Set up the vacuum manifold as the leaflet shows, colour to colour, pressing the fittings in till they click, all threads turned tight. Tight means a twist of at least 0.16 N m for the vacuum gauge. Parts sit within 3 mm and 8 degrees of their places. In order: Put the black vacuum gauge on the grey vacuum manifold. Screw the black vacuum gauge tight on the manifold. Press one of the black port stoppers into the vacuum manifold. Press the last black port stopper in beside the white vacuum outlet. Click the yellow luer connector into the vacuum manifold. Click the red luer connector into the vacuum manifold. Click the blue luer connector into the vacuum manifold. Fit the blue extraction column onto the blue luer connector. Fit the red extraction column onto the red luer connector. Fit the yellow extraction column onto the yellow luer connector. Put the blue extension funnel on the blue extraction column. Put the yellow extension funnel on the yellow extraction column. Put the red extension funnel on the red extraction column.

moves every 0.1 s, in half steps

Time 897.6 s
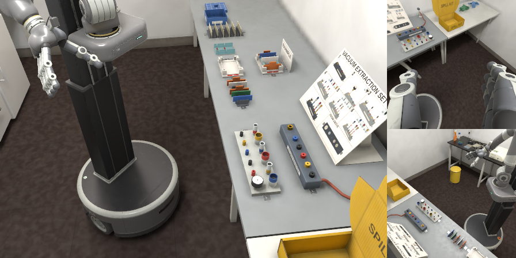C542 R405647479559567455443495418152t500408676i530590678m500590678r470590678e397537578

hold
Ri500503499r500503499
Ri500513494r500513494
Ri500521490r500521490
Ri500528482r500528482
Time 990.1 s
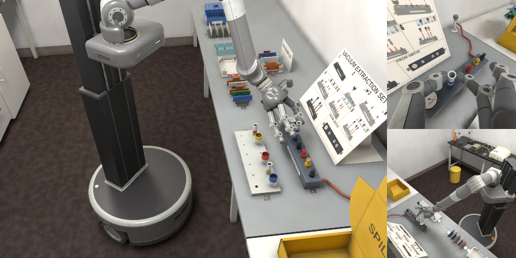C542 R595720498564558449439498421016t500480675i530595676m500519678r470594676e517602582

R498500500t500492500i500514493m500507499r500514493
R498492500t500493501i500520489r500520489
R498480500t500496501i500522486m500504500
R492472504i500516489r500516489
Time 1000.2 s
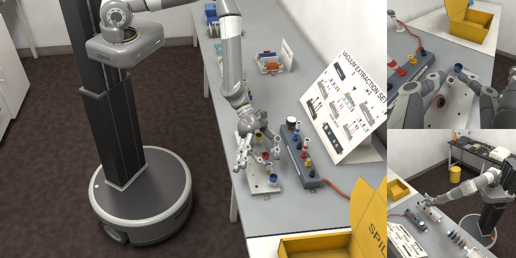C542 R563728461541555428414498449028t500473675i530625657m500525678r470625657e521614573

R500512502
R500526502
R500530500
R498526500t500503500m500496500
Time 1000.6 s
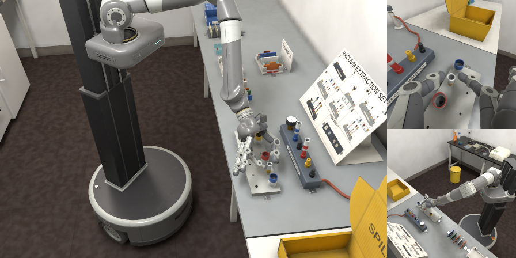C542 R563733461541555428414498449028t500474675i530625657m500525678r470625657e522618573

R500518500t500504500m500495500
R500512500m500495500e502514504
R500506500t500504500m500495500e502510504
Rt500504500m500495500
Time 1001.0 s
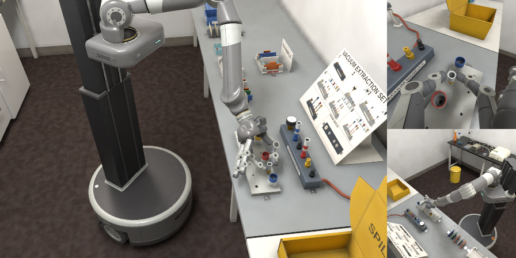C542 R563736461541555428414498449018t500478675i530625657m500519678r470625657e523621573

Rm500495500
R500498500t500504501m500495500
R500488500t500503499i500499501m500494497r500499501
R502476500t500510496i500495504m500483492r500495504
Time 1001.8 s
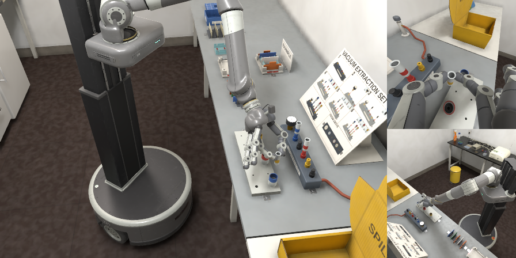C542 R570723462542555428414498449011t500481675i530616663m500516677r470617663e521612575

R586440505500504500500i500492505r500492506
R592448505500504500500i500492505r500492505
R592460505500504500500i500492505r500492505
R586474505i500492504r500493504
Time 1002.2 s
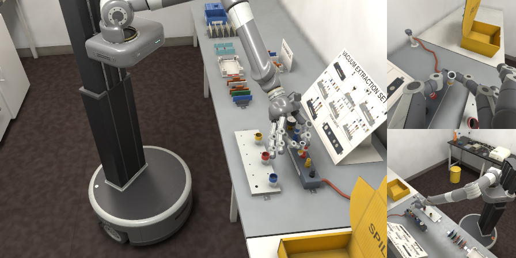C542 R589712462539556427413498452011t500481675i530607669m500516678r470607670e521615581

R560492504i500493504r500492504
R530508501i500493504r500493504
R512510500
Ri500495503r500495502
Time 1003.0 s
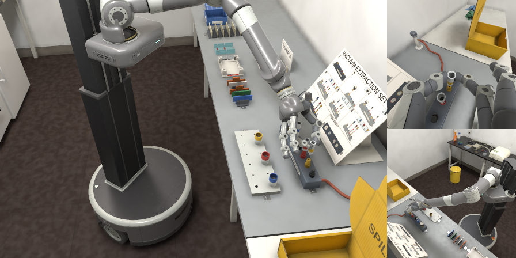C542 R598712463539556427412498452011t500481675i530595676m500516678r470596676e522623583

R500500500
hold
hold
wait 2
R502510498t500525488i500501499m500460477r500502499
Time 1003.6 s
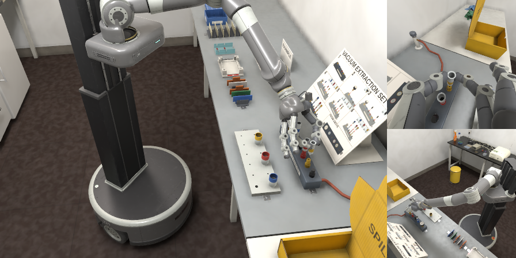C542 R598712463538556426412498453011t500481675i530595676m500516678r470594677e522624584

R502520496t500530484i500501500m500454470r500501499
R500522496m500453469
R500518498t500530484i500500501
R500516500r500499500
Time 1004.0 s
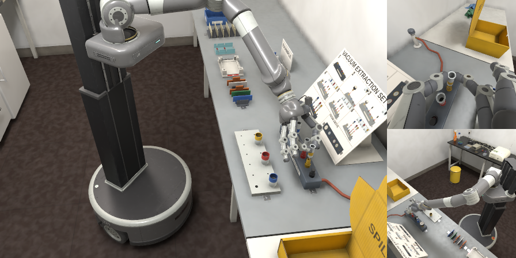C542 R599716462538556426412498453010t500482674i530596676m500515677r470595676e522628583

R500516500
R500516502
R500514502
R500516502
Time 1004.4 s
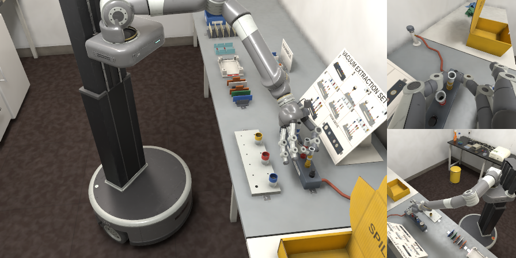C542 R599720463538555426412498453010t500482674i530595677m500515677r470594676e522631583

R500520502
R500526502
R500532502
hold
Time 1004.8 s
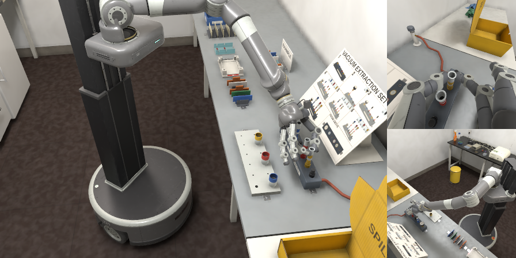C542 R599720463539554426412498452010t500483674i530595677m500516677r470594676e522634583

hold
R498530500
hold
R498526500
R498516498
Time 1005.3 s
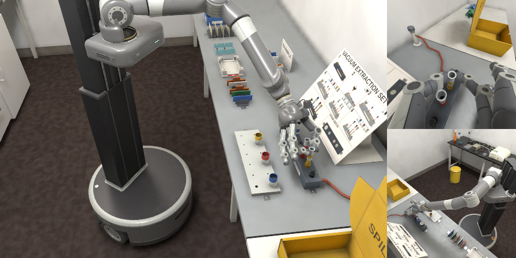C542 R599720463539554426412498452010t500483674i530595677m500516677r470594676e522634584

R498506498
R500500498
R500496500
R500496500
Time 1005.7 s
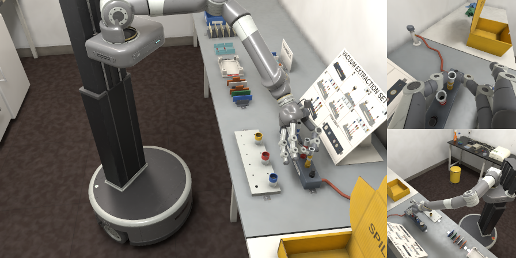C542 R599720463538555426412498453010t500483674i530595677m500516677r470594676e522632583

R500496500
hold
hold
R500498500t500515494m500473488
R500500500t500501500m500499500
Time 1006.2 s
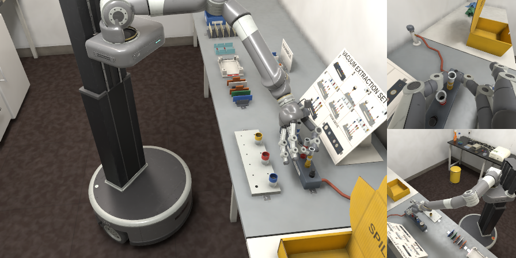C542 R599720463538556426412498453010t500483674i530595677m500516678r470594676e522632583

Rt500499500m500501500
Rt500497500m500502500
R498502500t500496499m500502499
R498500500t500494500i500508496m500506499r500509496
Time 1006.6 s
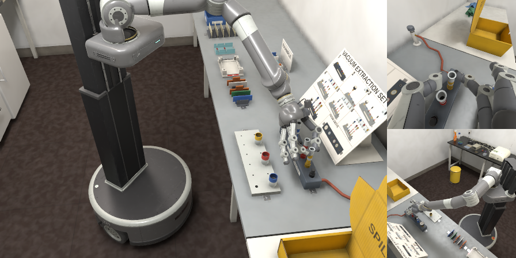C542 R599720463538555426412498452016t500479674i530595677m500519678r470594676e522632583

R500492500t500492501i500516491m500507500r500519490
R498480500t500495501i500521487m500505500r500518490
R494468498t500497501i500519487r500516490
R486460494500498500500t500495501i500513490m500505500r500513490
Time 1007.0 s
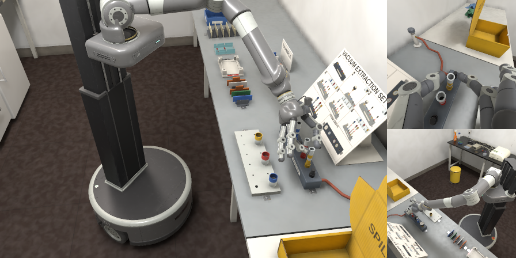C542 R598716463539555426412498452028t500474675i530615665m500525678r470612666e522627583

R459466479500496500500t500495501i500509492r500511492
R429482466500494500500i500506495r500508494e492412450
R415506461500494500500
R415526463502494500500r500501499
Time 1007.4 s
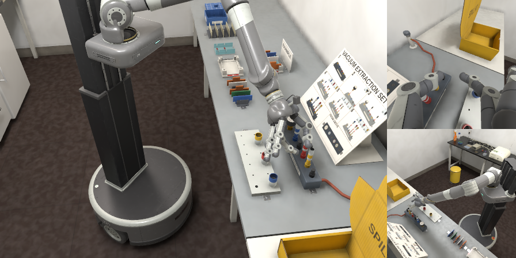C542 R585712457541555428414498449036t500469676i530625657m500529678r470624657e521611574

R419540466502494500500
R425550466502494500500
R435556470502494500500r500502498
R447558476e502524450
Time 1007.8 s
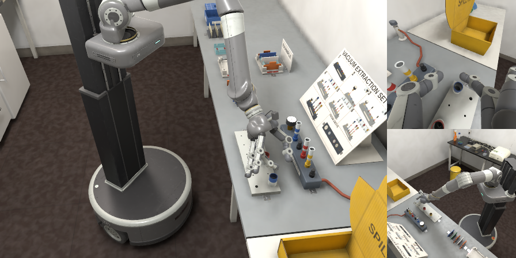C542 R569722449545556430416498445037t500469676i530625657m500529678r470622659e519607558

R466548487500498502500e505532474
R486532494e504524488
R496514498e502512496
Re500502498
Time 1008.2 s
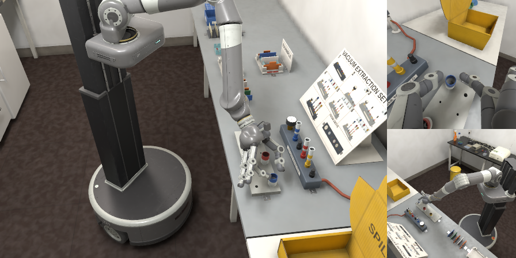C542 R565730448545556430417497444037t500469676i530625657m500529678r470622659e520613554

hold
R500500500
hold
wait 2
R500512502
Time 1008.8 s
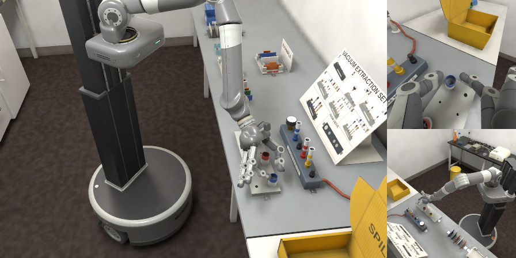C542 R564730447545556430417497444037t500469676i530625657m500529678r470622659e520612554

R500526502500500498500
R498532500
R498528500t500504500m500496500e506528502
R500518500t500512500m500488500
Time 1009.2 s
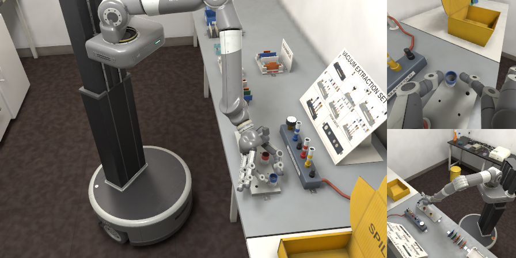C542 R564736448545556430417498444036t500469676i530625657m500529678r470622659e521618554

R500510500
Rt500505499m500493498r500502498
Rt500509496i500496503m500484493r500499501
R500504500t500516493i500492506m500473488r500495504
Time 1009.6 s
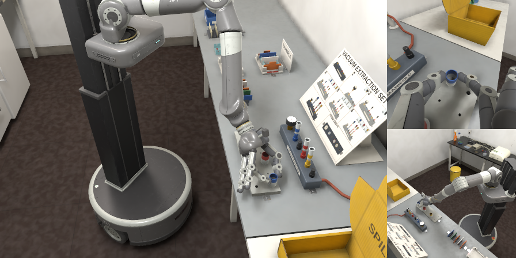C542 R564737448545556430417498444025t500475676i530624658m500523678r470622660e521619554

R500502500t500518493i500492507m500473488r500492507
R500492502t500519493i500492506m500472488r500491507
R500480502i500492506r500492506
R504466504500498500500i500491506r500492505
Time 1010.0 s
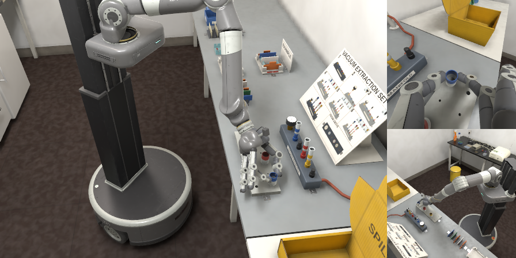C542 R564735448545556430417498444023t500476675i530612668m500522677r470613667e521617554

R508454512r500494504
R519444531500494500500r500495503
R530438551500490500500i500504497r500494503e489442538
R538438563500488500500e487444548
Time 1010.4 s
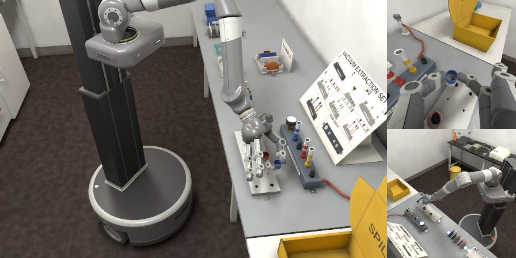C542 R569723455549556433420498440023t500476675i530603674m500522677r470605671e519606558

R540442565500488502500i500505497r500495502e485446548
R542446567500488502500r500495503e483450543
R542448569500488500500r500494503e481452543
R544452571500486500500e481458541
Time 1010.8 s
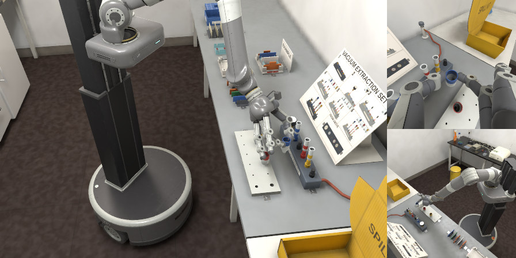C542 R578711470554556438426498433023t500476675i530606671m500522677r470599675e515595569

R544454571500486500500e481460539
R546456573500486500500e479462539
R546460573500486500500e479468537
R544468571502486500500e483476533
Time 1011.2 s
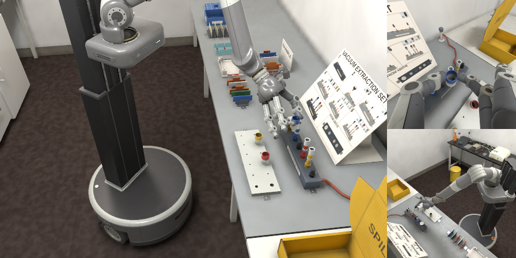C542 R588701486561556444433497426023t500476675i530607671m500522677r470596676e510587578

R540478565502488498500e487484528
R529490545500492498500
R513504522500494500500
R506506510
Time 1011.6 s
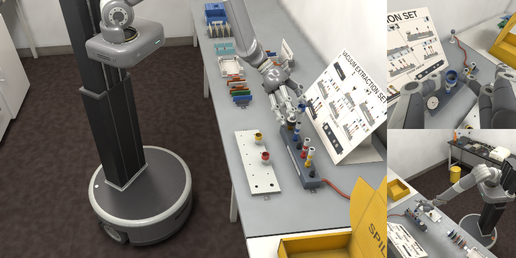C542 R594699497564556448438498422023t500476675i530607671m500522677r470596676e509585582

R504502502
R502500502
hold
hold
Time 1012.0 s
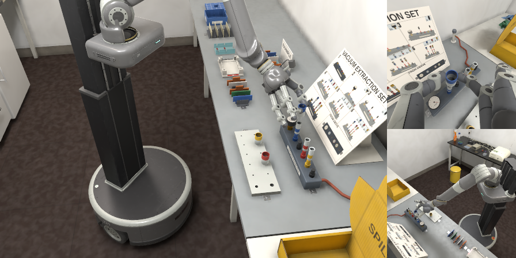C542 R595699498565556449439498421023t500476675i530607671m500522677r470596676e509585582

hold
hold
R502510500t500527488i500501499m500460480
R504520502t500532484m500453473
R504522502t500533484r500499500
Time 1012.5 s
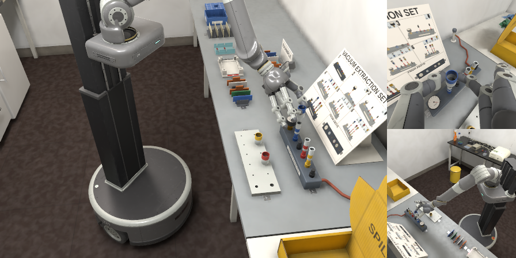C542 R595702498565556449439498421022t500477675i530606672m500522677r470596676e510587582

R502518500m500452473
R500516500m500452472
R500514500
R498514500
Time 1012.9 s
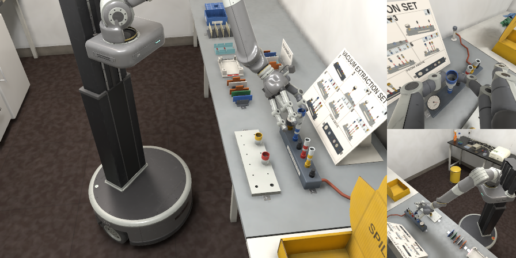C542 R595705498565556449439498421022t500477675i530604673m500522677r470595676e512590582

R496518500
R498518500
R500518500
R498524500
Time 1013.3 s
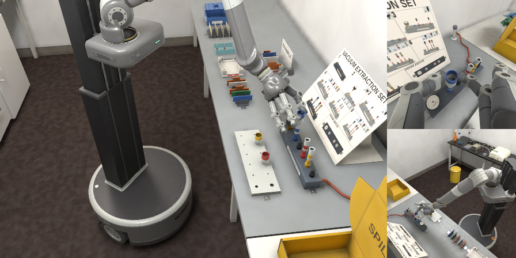C542 R595707498565555449439498421021t500477675i530604673m500522677r470595676e513592582

R498528500
R498528500
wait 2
R498530500
hold
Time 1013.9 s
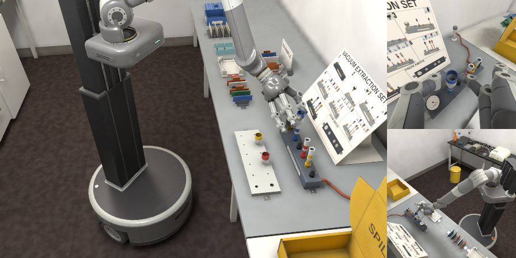C542 R595708498566555448439499421021t500477675i530604673m500522677r470595676e513593582

hold
hold
R496530498
hold
hold
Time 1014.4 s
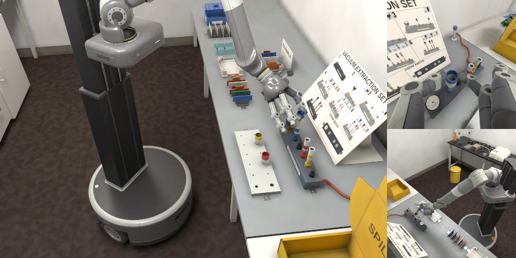C542 R595708498566555448439499421021t500477675i530604673m500522677r470595676e513593582

hold
R498516500e504510508
R498506500e498498508
R498500498
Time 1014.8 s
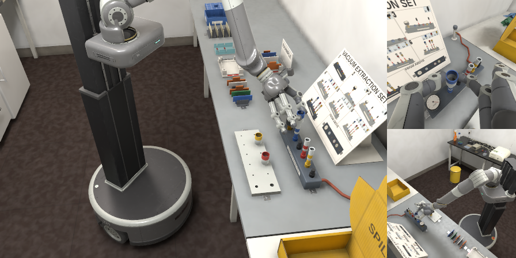C542 R595708498565556449439499421021t500477675i530604673m500522677r470595676e513592583

R498496498
hold
R500496500
hold
hold
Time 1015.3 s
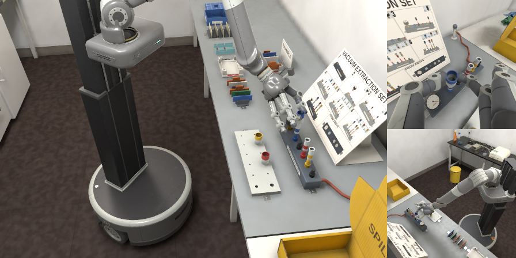C542 R595707498565556449439498421021t500477675i530604673m500522677r470595676e512591582

R500498500t500525489i500503498m500462481
R500500500t500509497i500501499m500486495
R498502500t500499500i500501500m500501500
Rt500498500m500502500
Rt500497500m500502500
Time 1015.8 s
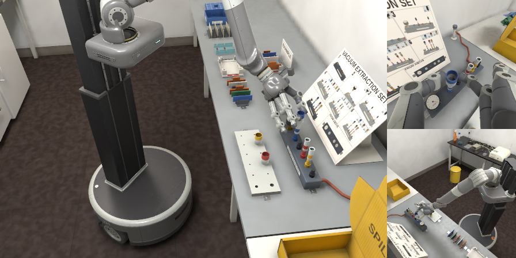C542 R595707498565556449439498421026t500475675i530603674m500525678r470595676e513592582

R500500500t500496500m500503500
R500490500t500494500i500511493m500504500r500514493
R498478500i500513491r500520489
R486468502r500522486
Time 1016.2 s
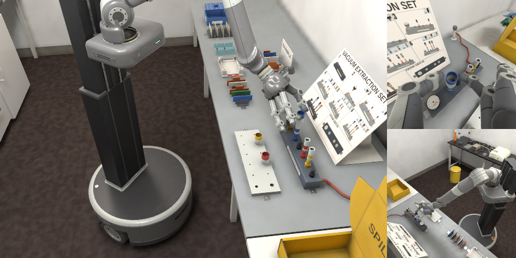C542 R595705498565556449439498421035t500470675i530612668m500528678r470605671e512590582

R470468503500502500500r500516489
R442486506500504500500i500505496r500512491
R416512507500506500500t500499501i500505496e487486518
R408536507500506500500i500505496r500503497e499506518
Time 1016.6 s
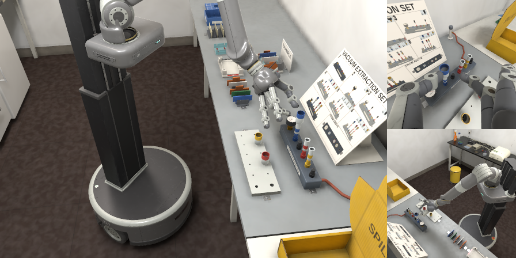C542 R585702499564556447437498422037t500469675i530615665m500529678r470622659e508584584

R414552507500506502500i500505496e510520512
R422566508i500505496r500502498e520536507
R428574506500504500500i500505496r500504496e528552505
R444578504500504500500i500505495e530560503
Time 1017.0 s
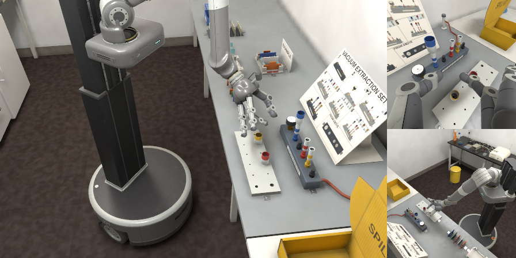C542 R565716501561557445434498425038t500468676i530621660m500529678r470621660e511591586

R460576503e530566501
R478560501r500505496e524554501
R490538502e514536500
R496518500r500503497
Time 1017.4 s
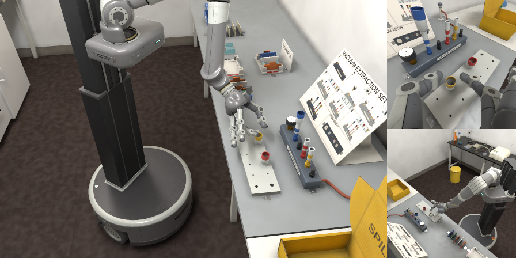C542 R559729501561557444434498425038t500468676i530624657m500529678r470624657e517603586

hold
R502500500
hold
hold
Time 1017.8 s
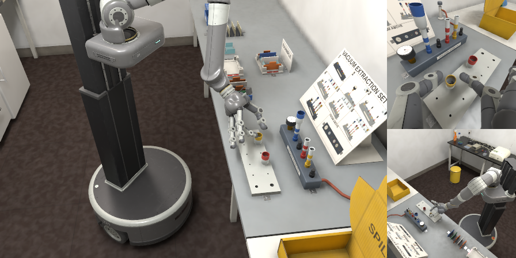C542 R559730501561557444434498425038t500468676i530624657m500529678r470625657e517603586

R500498500500502500500
hold
hold
R498514500
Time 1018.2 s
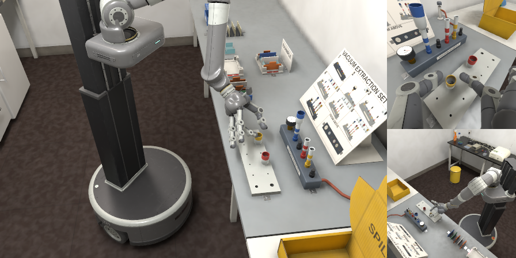C542 R559730501560557444433498426038t500468676i530624657m500529678r470625657e517603586

R498528500
R498530500
R500526500t500505500m500497501
R500520500t500513500m500489501
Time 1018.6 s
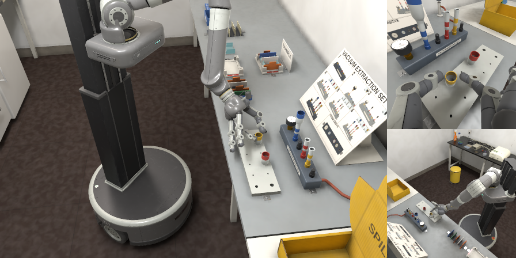C542 R559736501560557444433498426037t500468676i530624657m500529678r470625657e518609586

R498512500m500489500
R500504500t500504499i500499501m500495498r500499501
Rt500508496i500496504m500486494r500494505
Rt500515493i500493505m500475489r500493506
